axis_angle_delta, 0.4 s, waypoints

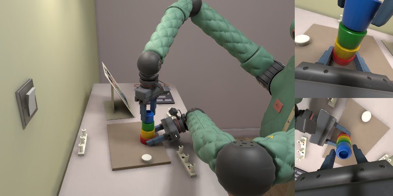R 721 3 134, 0 -1 -100, 65 76 -1, 52. L 719 2 28, 93 5 -37, 5 -100 0, 61. Camera 814 860 597, -9 -91 -41, -100 9 2

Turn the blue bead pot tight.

right position: 0.0 0.0 -0.1; rotation: 0.01 0.00 1.00 52.6
left position: 0.0 0.0 -0.1; rotation: -0.67 0.69 -0.28 0.3; gripper: 5.6
